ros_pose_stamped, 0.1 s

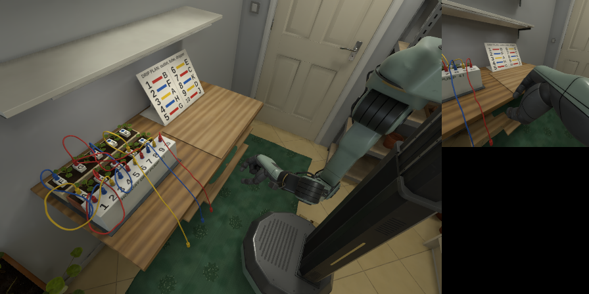R 382 164 952, 60 14 -79, 51 -82 24, 14, tips 20 33 148, 20 80 150, 8 52 89, -13 49 79. Base. Camera 280 674 1613, 27 -64 -72, -88 -46 9
pose: {position: {x: 0.3823, y: 0.1636, z: 0.9519}, orientation: {x: 0.898, y: 0.295, z: 0.325, w: 0.028}}
gripper: {position: 0.0144}
thumb: {thumb_x: 0.0195, thumb_y: 0.0327, thumb_z: 0.1484}
index: {index_x: 0.0202, index_y: 0.0800, index_z: 0.1500}
middle: {middle_x: 0.0080, middle_y: 0.0522, middle_z: 0.0895}
ring: {ring_x: -0.0132, ring_y: 0.0488, ring_z: 0.0794}
base: {forward: 0.0000, left: 0.0000, turn_left: 0.000}

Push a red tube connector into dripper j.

pose: {position: {x: 0.3733, y: 0.1649, z: 0.9159}, orientation: {x: 0.912, y: 0.293, z: 0.286, w: -0.021}}
thumb: {thumb_x: 0.0196, thumb_y: 0.0321, thumb_z: 0.1485}
index: {index_x: 0.0207, index_y: 0.0801, index_z: 0.1499}
middle: {middle_x: 0.0078, middle_y: 0.0525, middle_z: 0.0892}
ring: {ring_x: -0.0133, ring_y: 0.0492, ring_z: 0.0787}
base: {forward: 0.0001, left: 0.0000, turn_left: 0.000}
